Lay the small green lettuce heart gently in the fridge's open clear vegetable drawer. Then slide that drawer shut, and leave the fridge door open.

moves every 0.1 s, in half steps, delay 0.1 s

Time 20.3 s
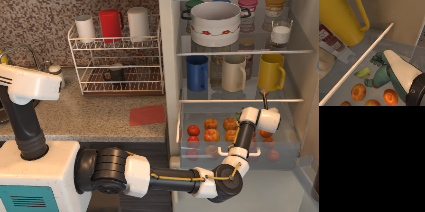C537 R589724518460558571591519536060t515509624i521584626m504585626r487585622l473587609e534701412

R482448427450508507500
R472448432441506497500
R465452438439508486500
R457458448445512469500
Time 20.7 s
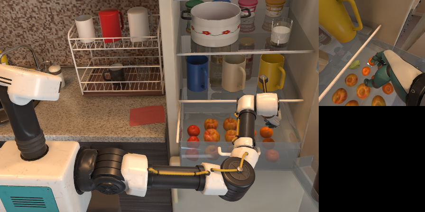C537 R585716505463578551593531521060t515509624i521584626m504585626r487585622l473587609e541685403

R454464457453516455500
R450470462464518446500
R446474467476520444500
R444476466486520446500
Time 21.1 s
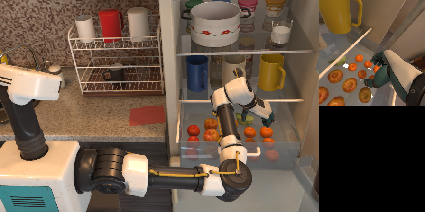C537 R578710496495596528600504504060t515509624i521584626m504585626r487585622l473587609e539690405

R439478464496518447500
R434480459501516445500
R430482448508514443500
R424484440513512443500
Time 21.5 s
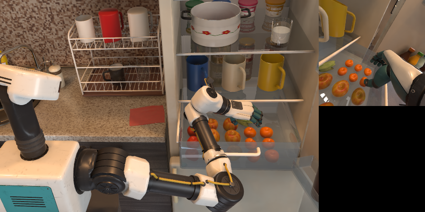C537 R568706488533591525594468492060t515509624i521584626m504585626r487585622l473587609e534703405

R419482431517506442500
R415486426517498442500
R415492424516490444500
R421506432512482449500
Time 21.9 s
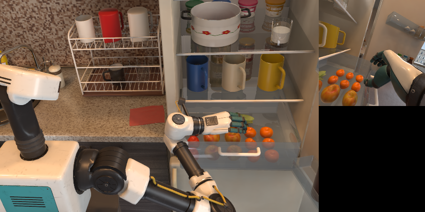C537 R554703475566568533575435485060t515509624i521584626m504585626r487585622l473587609e528714394

R426518441508476454500
R429528450505472459500
R434546460501464464500
R436566470495456466500
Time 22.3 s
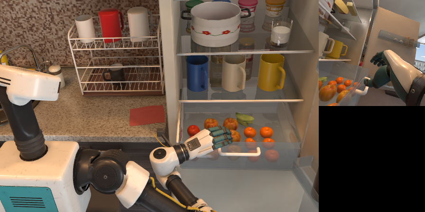C537 R540706464575543549554416491060t515509624i521584626m504585626r487585622l473587609e526711374

R440578478491448467500
R440588484488440468500
R446592491485436471500
R454586498484440475500
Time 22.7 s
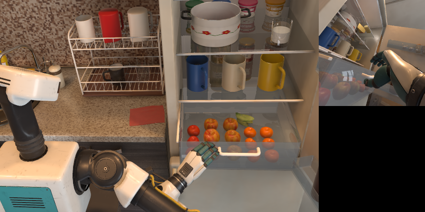C537 R528721460561531573534407512060t515509624i521584626m504585626r487585622l473587609e526700360

R464574506484446481500
R472560511484454486500
R478548513485462488500
R482534513489470490500
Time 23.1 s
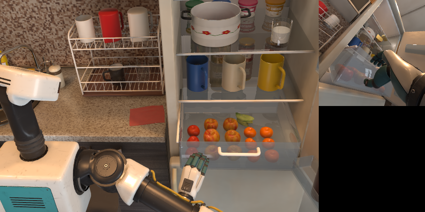C537 R520735462537533587514406530060t515509624i521584626m504585626r487585622l473587609e530692362

R488522510490478492500
R493510506
hold
R499500502500500500500
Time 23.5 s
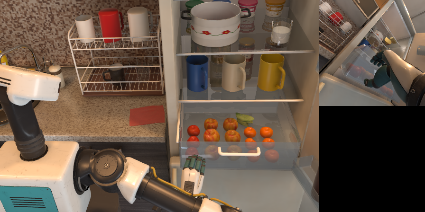C537 R518739463527536589506407536060t515509624i521584626m504585626r487585622l473587609e533689366

hold
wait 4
R499498504
hold
hold
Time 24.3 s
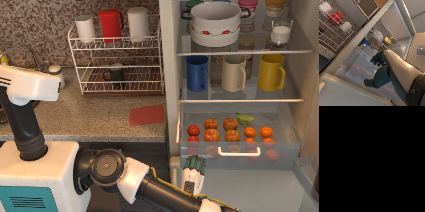C537 R518740463527536589506407536060t515509624i521584626m504585626r487585622l473587609e533689366

hold
R498496512
R499496521
R501498522
R500498517
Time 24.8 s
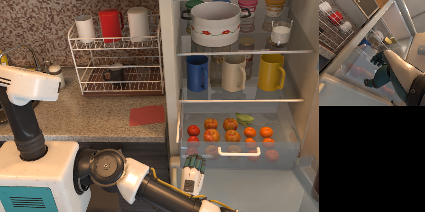C537 R518739465527536589506407536060t515509624i521584626m504585626r487585622l473587609e532690366

R499498515
R499498515
R499498515
R498496516
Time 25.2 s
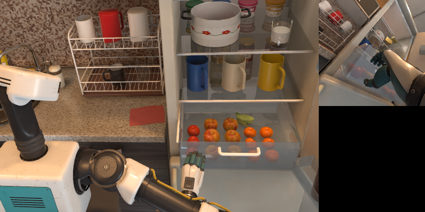C537 R519739468527536589506407536060t515509624i521584626m504585626r487585622l473587609e532693366

R500498523
R502498530
R501500537i501502500
R502500541i501502500
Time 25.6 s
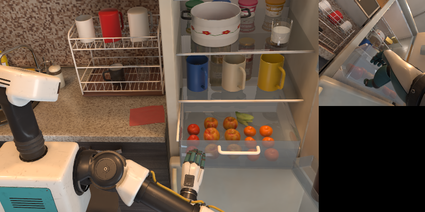C537 R519739471527535590506407535059t515509624i520583625m504585626r487585622l473587609e530695365

R500498545i501503500
R501498549
R501498554
R503498561i502503500
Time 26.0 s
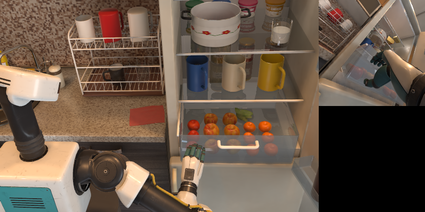C537 R519739479527536589506407535059t515509624i520583625m504585626r487585622l473587609e528702366

R504498565
R502498569i502504500
R501498571
R501498571
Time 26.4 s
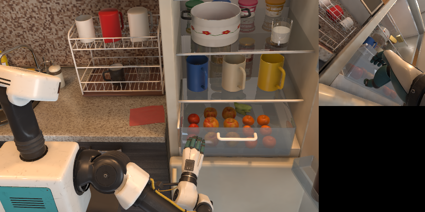C537 R520739490527536589506407535059t515509624i521583625m504585626r487585622l473587609e523712370

R501496571
R501496571
R502496569i502505500
R504498570
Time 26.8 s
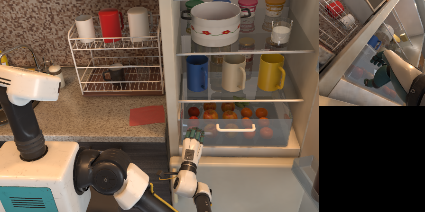C537 R521739503527536589506407535059t515509624i521583625m504585626r487585622l473587609e518722377

R502498569
R503496567
R502496563i501505501
R502496558
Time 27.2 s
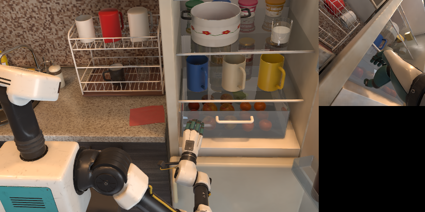C537 R522739515527536589506407535060t515509624i521583625m504585626r487585622l473587609e514729387

R500496551i501506501
R500496545
R500496540i501506500
R501496537
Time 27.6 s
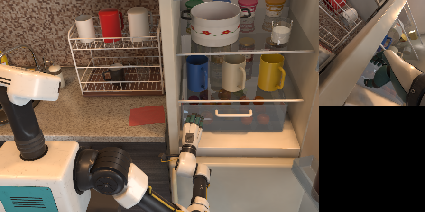C537 R523739525527536589506407536060t515509624i521584626m504585626r487585622l473587609e510733396

R500496530
R499496525i501506499
R499496521
R500496517
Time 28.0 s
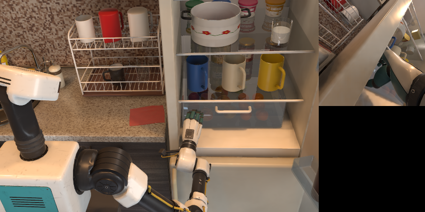C537 R523739531527536589506407536060t515509624i521584626m504585626r487585622l473587609e509734401

R499496515
R499494515i500505500
hold
hold
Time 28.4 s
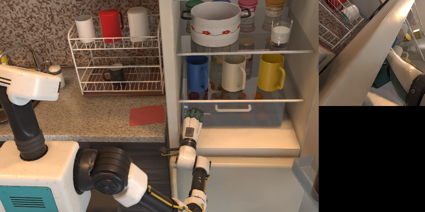C537 R523739533527536589506407536060t515509624i521584625m504585626r487585622l473587609e508734404

hold
Ri501507500
hold
hold
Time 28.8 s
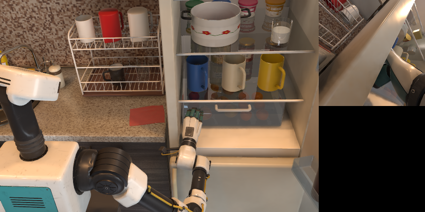C537 R523739533527536589506407535059t515509624i521583625m504585626r487585622l473587609e508734404

R499498504i501508500
R499496487
R495492466
R494490440i500501500
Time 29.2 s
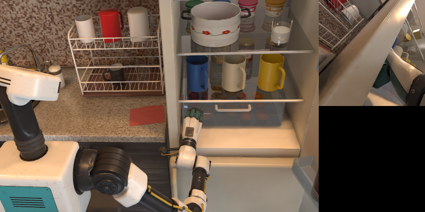C537 R523739533527536589506407535062t515509624i521588625m504585626r487585622l473587609e508734403

R492488424i500495500
R491486414i499494500
R490484413500500500500
R489486419
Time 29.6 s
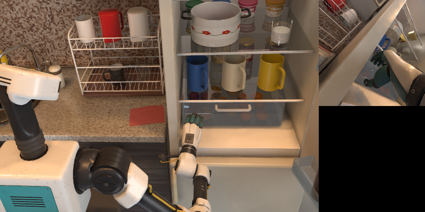C537 R522737519527536589506407536061t515509624i521586625m504585626r487585622l473587609e513730390

R490488428i500499500
R492490442
R494492453
R497494473500500500500
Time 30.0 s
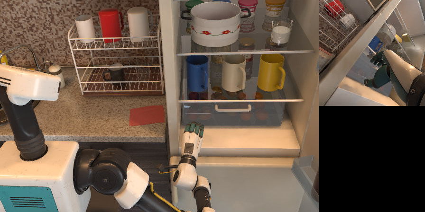C537 R521735505527537589506407536060t515509624i521584625m504585626r487585622l473587609e520721378

hold
R498498499
hold
hold
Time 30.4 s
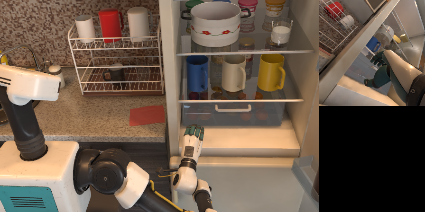C537 R521735501527537589506407536060t515509624i521584625m504585626r487585622l473587609e522717376

hold
hold
R498496499
hold
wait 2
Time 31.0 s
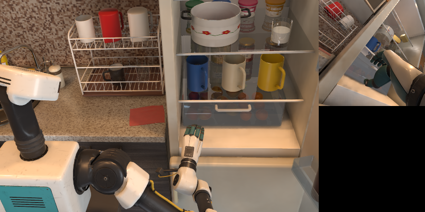C537 R521735501527537589506407536060t515509624i521584625m504585626r487585622l473587609e522717376

hold
hold
hold
hold
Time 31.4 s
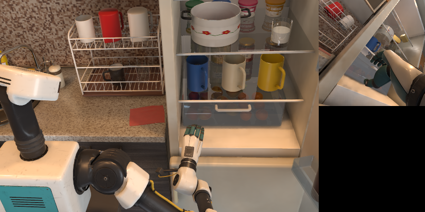C537 R521735501527537589506407536060t515509624i521584625m504585626r487585622l473587609e522717376

hold
hold
hold
hold
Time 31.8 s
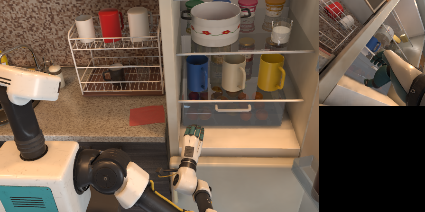C537 R521735501527537589506407536060t515509624i521584625m504585626r487585622l473587609e522717376

done
